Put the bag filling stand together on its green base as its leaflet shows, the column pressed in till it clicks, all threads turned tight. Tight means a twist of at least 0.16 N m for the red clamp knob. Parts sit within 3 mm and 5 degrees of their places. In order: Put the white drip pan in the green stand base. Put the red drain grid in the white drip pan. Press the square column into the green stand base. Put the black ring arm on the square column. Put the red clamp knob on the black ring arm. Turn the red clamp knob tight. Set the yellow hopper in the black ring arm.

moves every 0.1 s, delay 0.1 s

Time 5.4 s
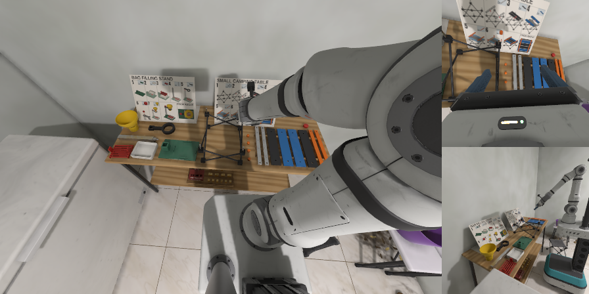C556 R539614370526569567595467497110e539511264

hold
B500500503
B500500511
B501500525
R499500500 B501500541
B501500556
B502500570
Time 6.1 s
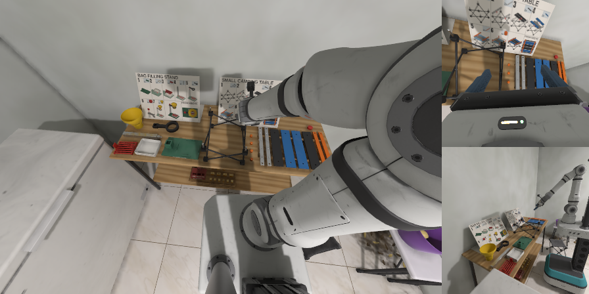C556 R538614370526569567595467497110e540511264

R499500500 B503501583
B502500595
B502501603
R500499499 B502502609
R498500500500499500500 B503502615
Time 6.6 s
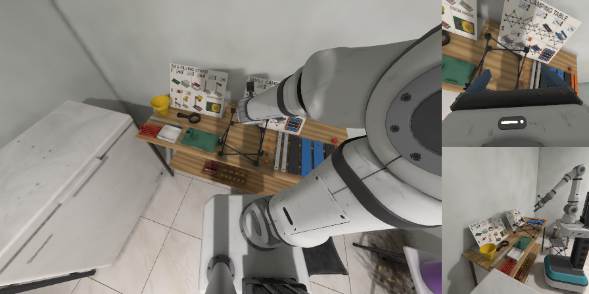C556 R538614370526569567595468497110e540511264

B501501616
B502502616
B504504612
B502501603
B500500593
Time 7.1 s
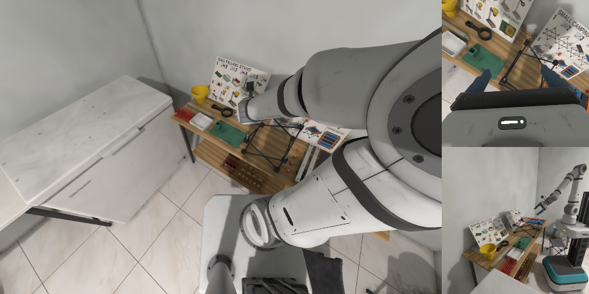C556 R538614370526570567594467498110e541510263

R503498497 B503504580
R497502504 B501503567
B499500552
B499502538
R498501502
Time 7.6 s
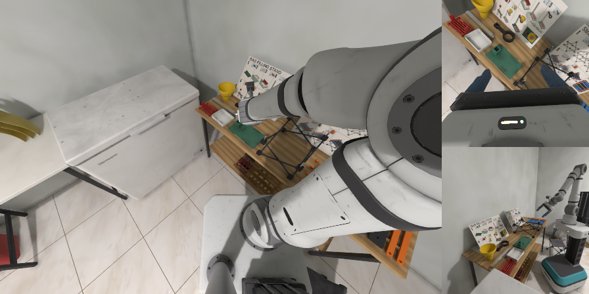C556 R538614370525569568595468498110e539511265

R500501503500501500500 B500502506
R504499498 B504502491
B508502473
R500501502 B511502451
B514501429
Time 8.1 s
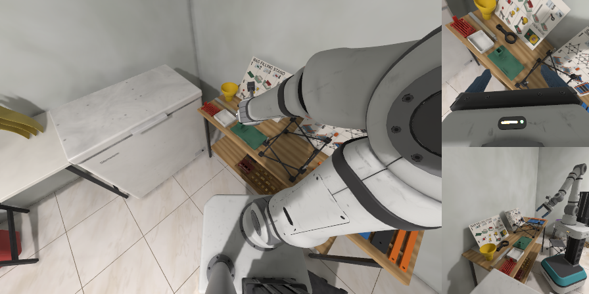C556 R539614370526569567595468497110e540511263

B516501412
R501500500 B519499399
B521499386
B522499379
R500500499500501500500 B522498374
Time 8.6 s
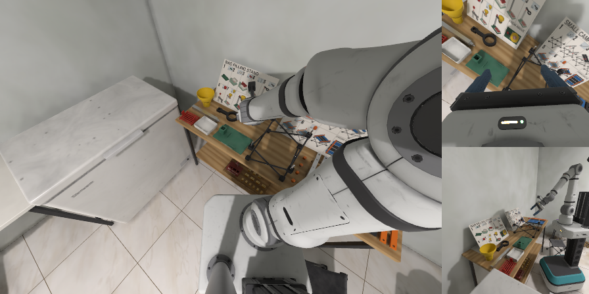C556 R539614370526569567595468497110e539511262

B523496376
B520497383
B516498391
B518492416
R504502504 B515493435
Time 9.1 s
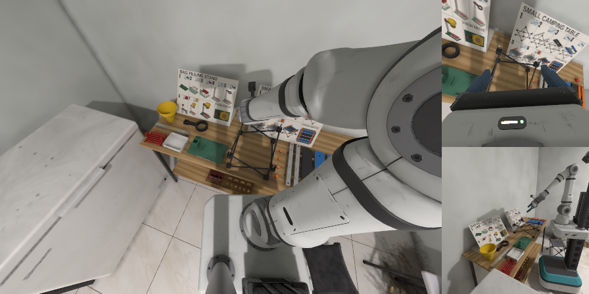C556 R540613371527569567594467496110e540510264

B509496453
R494497495 B506493471
R501500501500499500500
R500501502
hold
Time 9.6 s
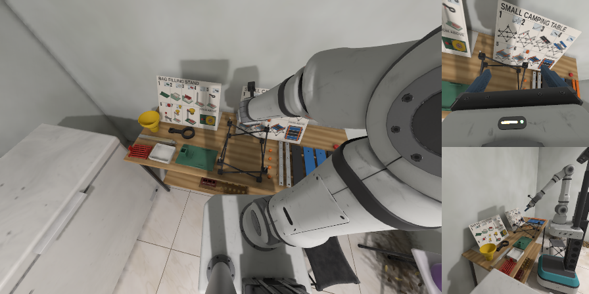C556 R538615370525570567595468497110e539511263

hold
hold
hold
hold
hold
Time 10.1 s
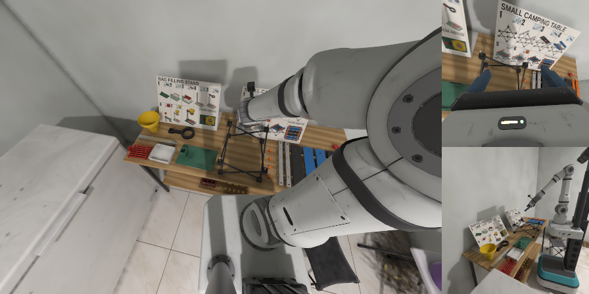C556 R539614370526569567595468497110e540511264

hold
hold
R488505500500500501460 B500500500
R474511500499501501460
R460517501498502502460
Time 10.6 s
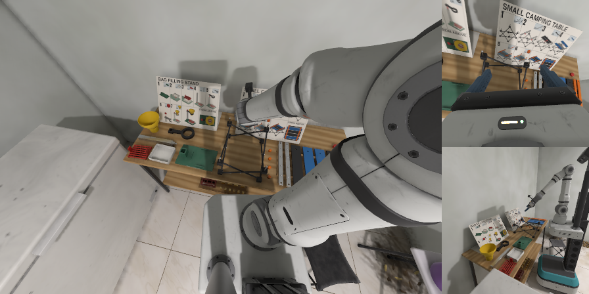C556 R535615370525570567595469497103e539511265

R452519500498502503460
R449520499498502504460
R448521501497503504460
R448522500497503504460
R448521500497502504460
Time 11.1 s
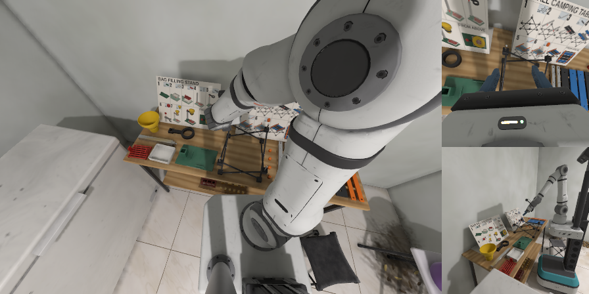C556 R510626370525574563596473494066e530512280

R449521499497502504460
R449520500497503505500
R448520500497503505500
R448520499497503505500
R448520499497502505500
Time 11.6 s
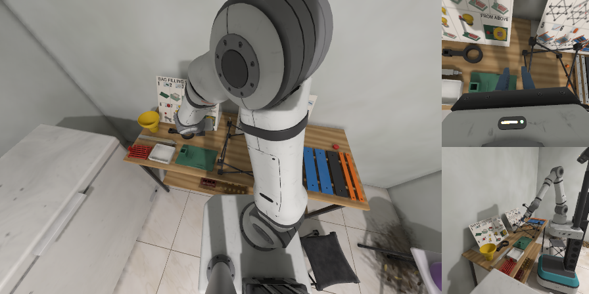C556 R483637370522578558597480490021e513518293

R448520499497502505500
R449521500496503505500
R449522500496503505500
R449522500497503505500
R449523500497503504500
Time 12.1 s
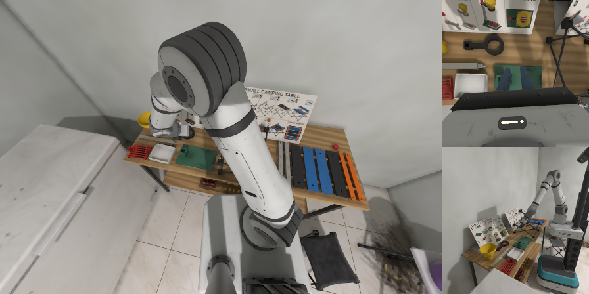C556 R456648370519583552598487485021e495528301

R450523501497503504500
R449523501497502505500
R450523500497502505500
R450524501498503504500
R450525502498503504500
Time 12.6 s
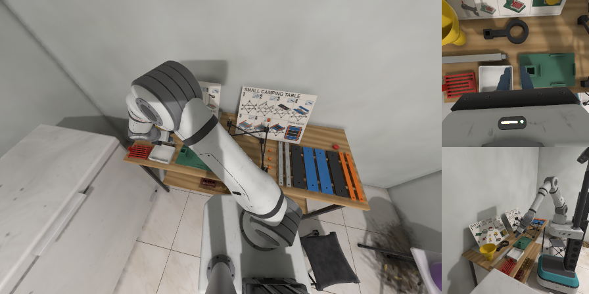C556 R429660370516587546598493480021e477542306

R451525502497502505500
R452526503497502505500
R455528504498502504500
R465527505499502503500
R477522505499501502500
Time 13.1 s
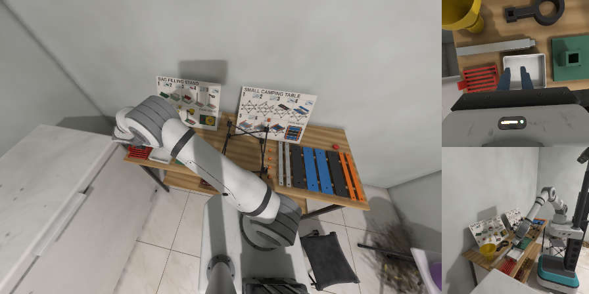C556 R404674371512590542597498475021e462563309

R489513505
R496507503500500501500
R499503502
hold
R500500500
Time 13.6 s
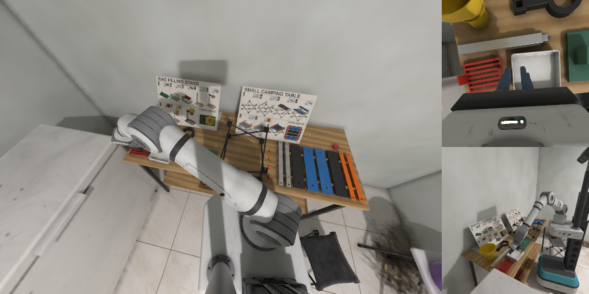C556 R399680373511591541597500475021e458572311

hold
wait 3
R498502502
R497505504
R497509505
R498513507
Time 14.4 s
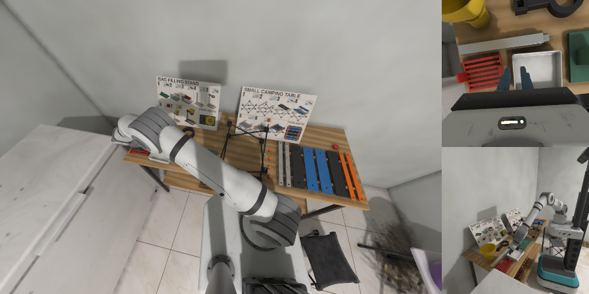C556 R399681374511591541597500475021e458573312

R499518509500500501500
R501523511
R502520509
R501514506
R500506503
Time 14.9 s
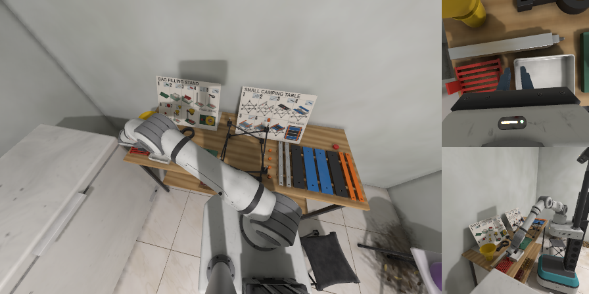C556 R399690378511591541597500475021e456582315

hold
hold
R500499500500499500479
R500500500
R501500500500500500500
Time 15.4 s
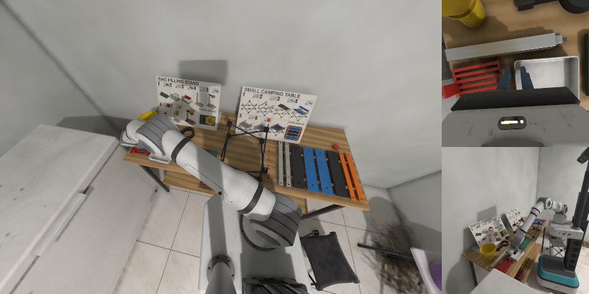C556 R399692379510591541597500475021e456583316

hold
hold
hold
hold
hold
R500488500
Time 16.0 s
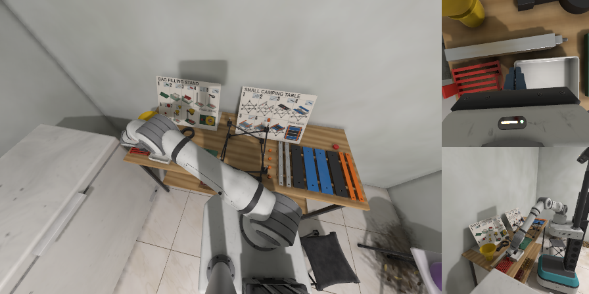C556 R399692379510591541597500475002e456583316

R501476500
R508464499
R517460499
R528461499
R537468497499499500500
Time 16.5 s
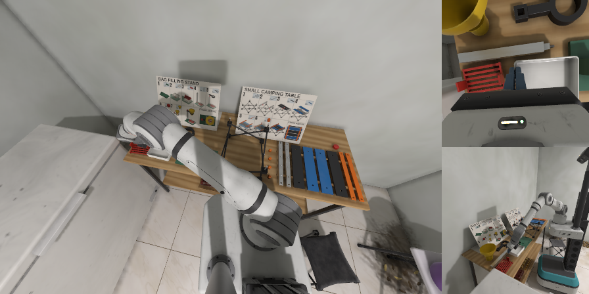C556 R402679379510591541597501475002e460571314

R546478496
R552485494500499499500
R555492493500499499500
R555496493
R556501493
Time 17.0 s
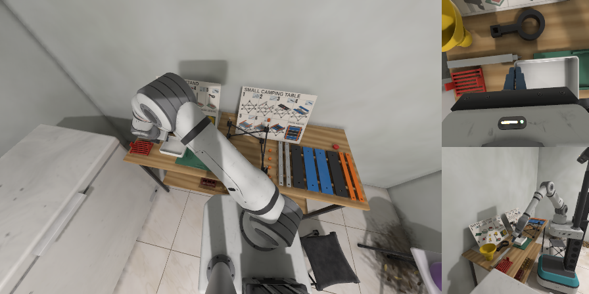C556 R426668376508591541597501478002e474550313

R555505493
R553513492
R549520493
R537526494
R524527496
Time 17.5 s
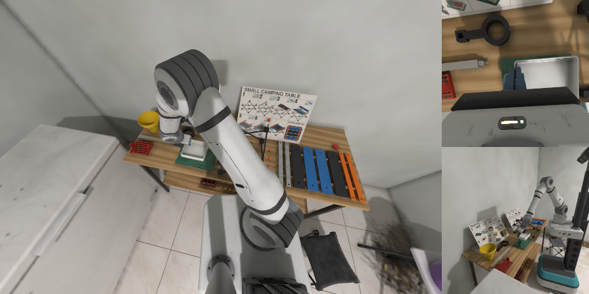C556 R454673373508591541597501478002e485541315

R512522497
R505514498
R501507500
R500503500
hold
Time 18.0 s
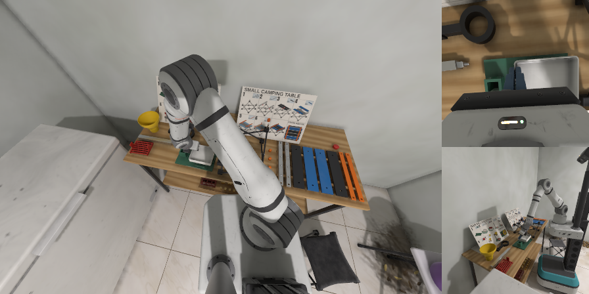C556 R461683372509591541597501478002e484546319

hold
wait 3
R500501500
R500503499500500499500
R500505498500500498500
R500505499
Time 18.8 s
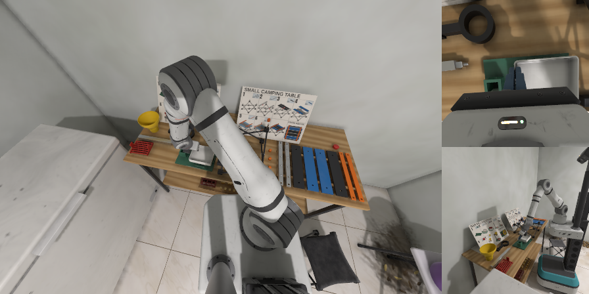C556 R461684371509591541597500478002e483546319

R500505499
R500506500
R500506499
R500506500
R500505500
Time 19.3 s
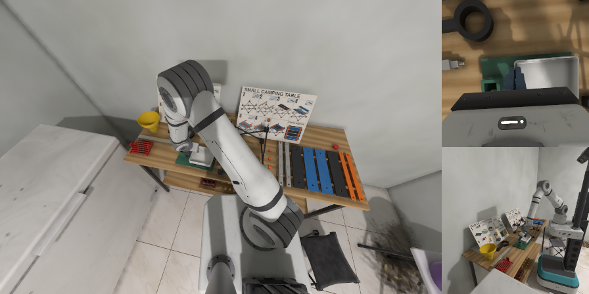C556 R461687371510591541597499477002e482549320

R500505500
hold
hold
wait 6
R500500500500500500511
hold
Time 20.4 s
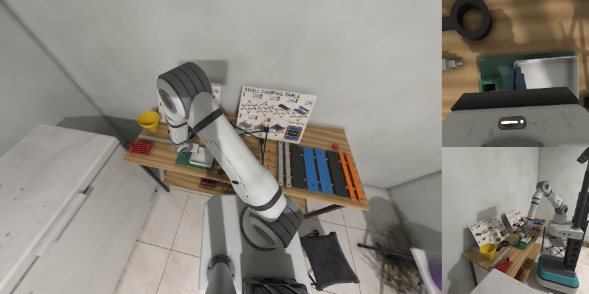C556 R461689371510591541597499478002e481550321

hold
hold
hold
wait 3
R499488494
R497475489500500500513
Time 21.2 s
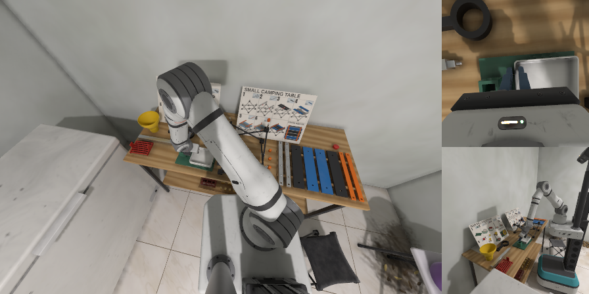C556 R461689371510591541597499478013e481550321

R491466485
R483465486
R470469489
R459474492
R452481496498500500500
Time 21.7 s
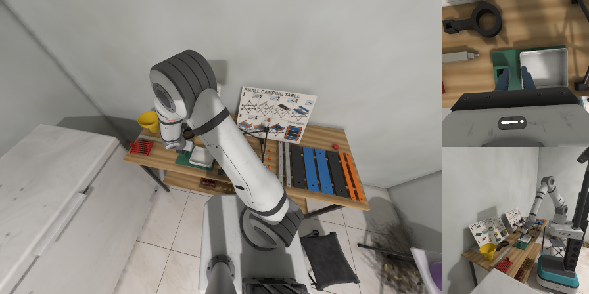C556 R453673365510591541597499478026e483540311

R449485498497499501500
R448489499495498502500
R448491499494498502500
R447492500494498502500
R447495500493497502500
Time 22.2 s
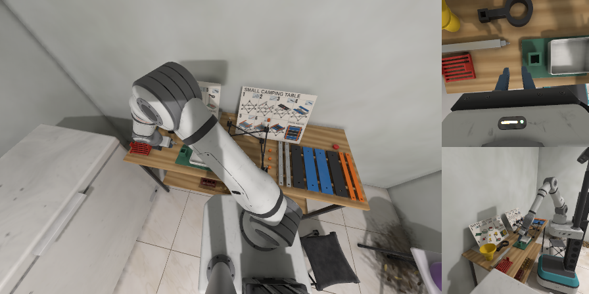C556 R427666364508593535598499479026e476544307

R447498500493497502500
R447503502493498502500
R450512503494498502500
R455521504495498502500
R468524505497499501500
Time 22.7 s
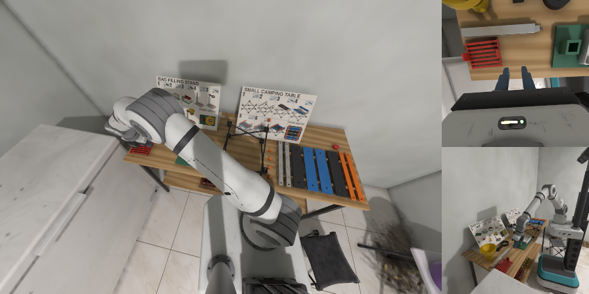C556 R399666364504597524599500484026e464560310

R481523505
R492517504500500501500
R497511503
R500505502
R501502501
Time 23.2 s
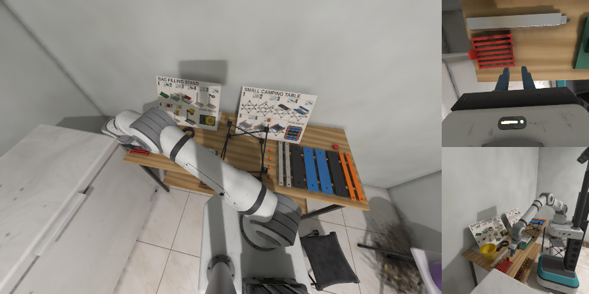C556 R389676366503598521599500484026e458574313

hold
R500500500
hold
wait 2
R500500505499499500500
R500501511
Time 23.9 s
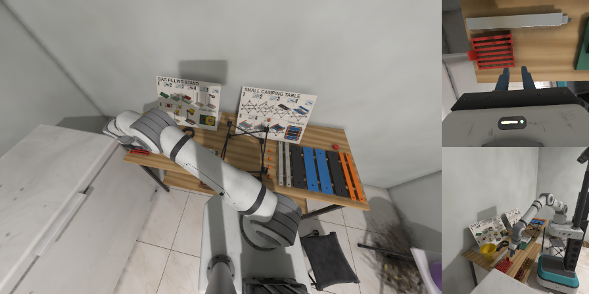C556 R389677366503598521599500484026e458575313

R500502516
R499502516
R499501512
R500501508500499500500
R500500505
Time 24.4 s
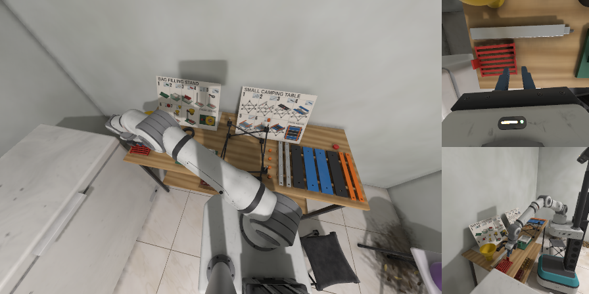C556 R389678373503598520599500485026e458579316

R499500502500500500500
R500500500
R500500500
hold
hold
hold
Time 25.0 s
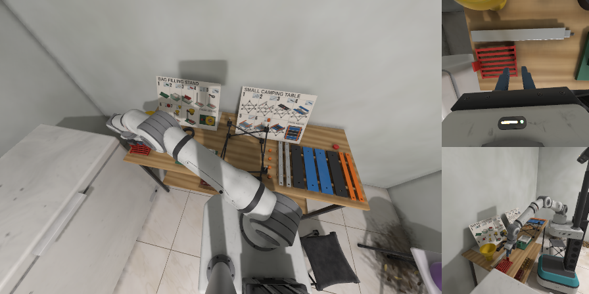C556 R389678374503598520599500486026e458581317

R501507501
R501515503
R501521505
R501522505
R501518503
R500512502
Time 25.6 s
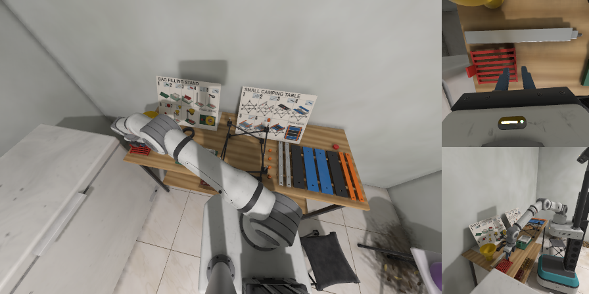C556 R389686376503598520599500486026e457586319

R500505501
hold
R500500500
R500500500500500500474
R500500500
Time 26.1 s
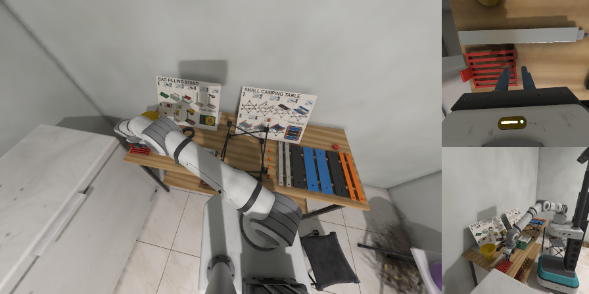C556 R389689377503598520599500486026e457589319

hold
hold
hold
hold
hold
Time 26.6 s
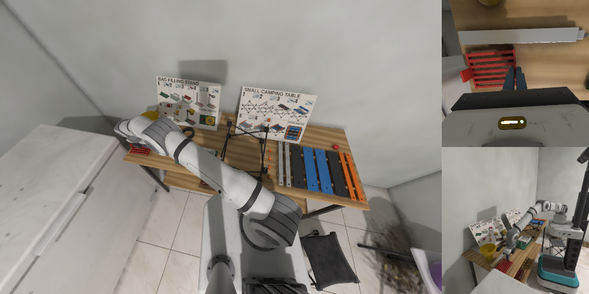C556 R390689377503598520599500486004e457589319

hold
R500490500500502500500
R500481499500504500500
R501475496500510500500
R504477493500516500500
R505479490500519500500
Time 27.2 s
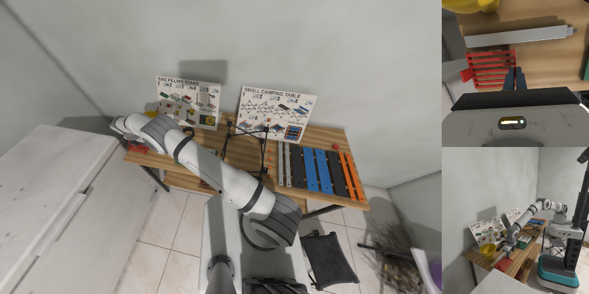C556 R390681376505598520597500476004e457585318

R506482487500519500500
R506483485500520499500
R506483485500520499500
R508485485499520500500
R509486486499519500500
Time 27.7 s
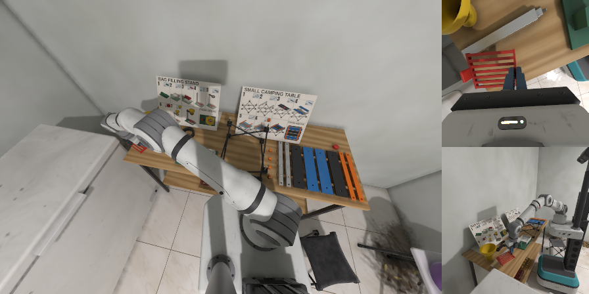C556 R393672369512598517582500443004e458577315

R512487488500519500500
R513488490500520500500
R516490492500520500500
R517491494499520499500
R518493496499519499500
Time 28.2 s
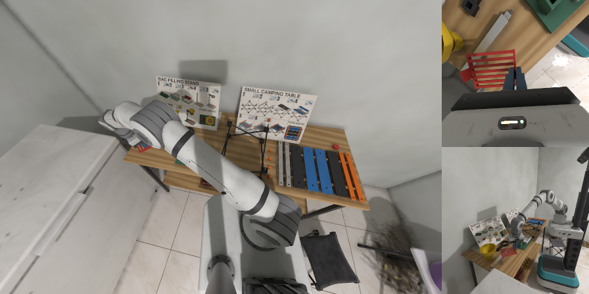C556 R400666363517598511557500418004e461568313

R518494497500519500500
R519495498500520500500
R518495498500520500500
R518496499500520499500
R518496500500519500500
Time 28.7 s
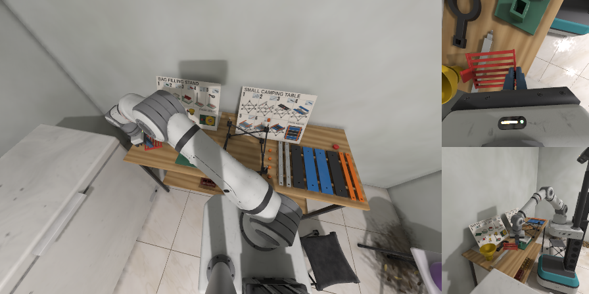C556 R409663362520598505524500403004e465562314

R518497500500519500500
R519498501500520500500
R518498501499520500500
R518498501499519500500
R518498501500519499500
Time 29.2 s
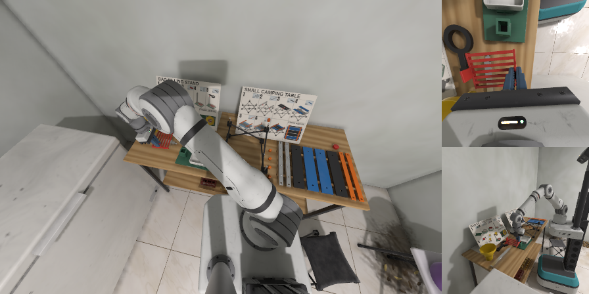C556 R419662362520598497488499401004e470557316

R517498501500520499500
R517499501500520500500
R518499501500519500500
R518499501500519500500
R518499501500520500500
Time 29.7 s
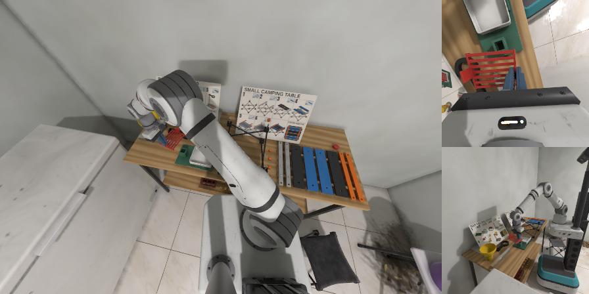C556 R428662363518598490454499411004e476553318

R517499501500520500500
R518500501500519499500
R518501501500519499500
R518500501500520500500
R518500501500520500500
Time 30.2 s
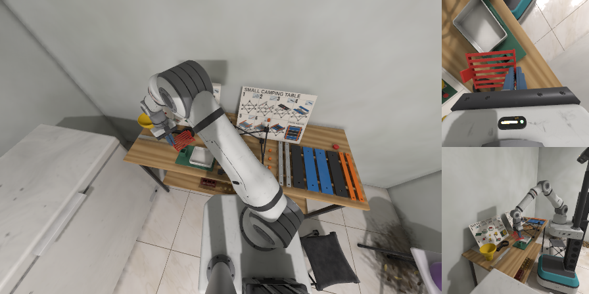C556 R438662363514598484425500434004e482549320

R518501501500519500500
R518502501500519500500
R519503500500520500500
R519504500500520500500
R519505499500519500500
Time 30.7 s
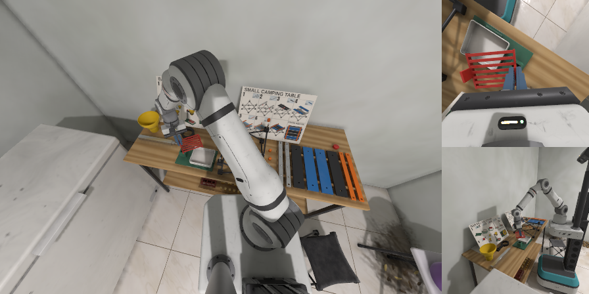C556 R447663363507598480407500465004e488545322

R519507499500519500500
R519509499500520499500
R518511499500520499500
R517512499500519500500
R514514499500517500500
